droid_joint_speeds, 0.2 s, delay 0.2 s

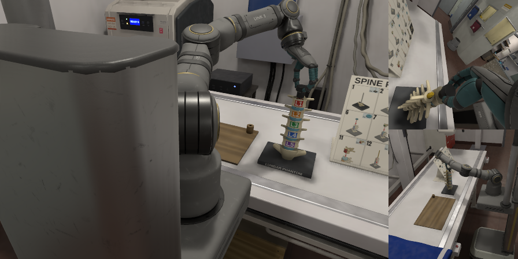R joints -29 73 -91 59 37 102 91, 515 -132 270, 0 -1 -100, -63 -77 1, 24, tips 13 21 104, 21 58 105, 6 58 104. Torso joints 569. Base. Camera -280 -195 515, 78 41 -47, 47 -88 1

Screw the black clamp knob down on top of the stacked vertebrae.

[0.01, 0.01, 0.00, -0.03, 0.00, 0.02, 0.02, 0.88, 0.000, 0.000, 0.000, 0.000, 0.000, 0.000, 0.000, 0.000, 0.000, 0.000, 0.000, 0.000, 0.00]
